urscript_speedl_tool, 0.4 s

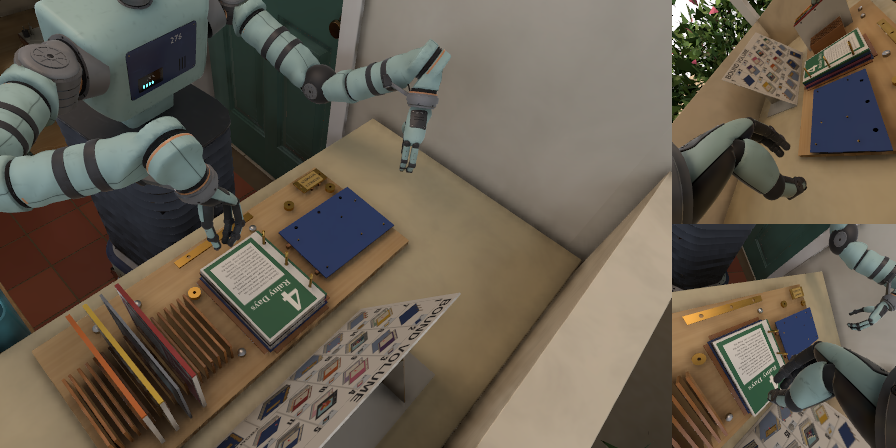R -125 648 459, 6 88 -48, 59 36 73, 9, tips 12 29 105, 17 50 105, 4 50 105. L 223 691 739, 0 100 0, 7 0 100, 39, tips 12 -14 104, 18 -65 105, 4 -65 106. Base. Camera 858, 8 78 62, 99 -10 0

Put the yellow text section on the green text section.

speedl(in_tool([0.048, -0.274, 0.062, -0.64, -0.04, 0.30]), a=5) # right
rq_move(229) # right
set_thumb([0.000, 0.000, 0.000]) # right
set_index([0.000, 0.000, 0.000]) # right
set_middle([0.000, 0.000, 0.000]) # right
speedl(in_tool([0.002, -0.001, -0.001, 0.00, 0.00, 0.00]), a=5) # left
rq_move(131) # left
set_thumb([0.000, 0.000, 0.000]) # left
set_index([0.000, 0.000, 0.000]) # left
set_middle([0.000, 0.000, 0.000]) # left
set_base([0.000, 0.000, 0.000])
